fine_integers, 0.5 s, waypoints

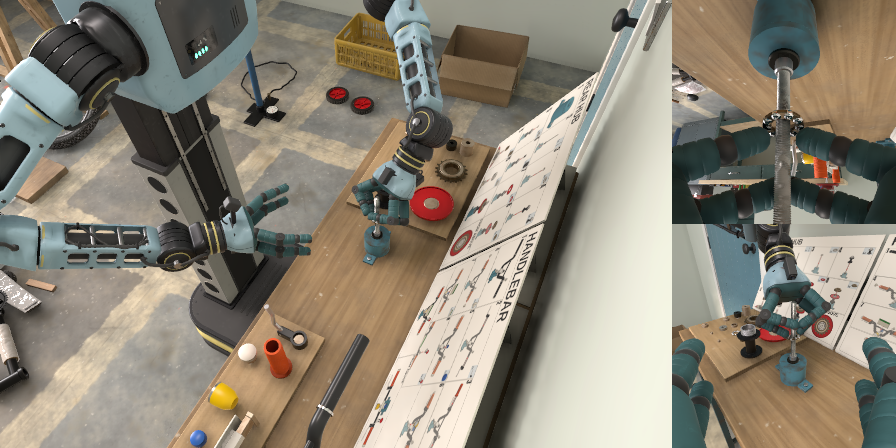R 320 -133 173, 63 76 -17, 77 -64 -1, 112, tips 19 -66 131, 19 66 131, -19 66 131, -19 -66 131. L 432 -35 113, -27 -63 -73, 92 -39 0, 15, tips 19 15 109, 19 -16 109, -19 -7 105, -19 8 105. Base. Camera 706 -572 905, -33 51 -80, 88 48 -7
31972,-13338,17346,-18684,-8670,-15597,11170,1857,-6603,13108,1857,6588,13114,-1857,6586,13115,-1857,-6593,13112,43250,-3532,11264,21590,14359,-8607,1476,1860,1475,10904,1857,-1621,10943,-1857,-744,10517,-1857,812,10539,0,0,0

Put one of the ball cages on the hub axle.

31957,-13328,17351,-18672,-8667,-15602,11170,1857,-6583,13117,1857,6567,13123,-1857,6567,13123,-1857,-6567,13123,43219,-3556,7581,21590,14391,-8519,56,1861,768,10501,1857,-521,10243,-1857,-483,10409,-1857,553,10433,2,-10,-3
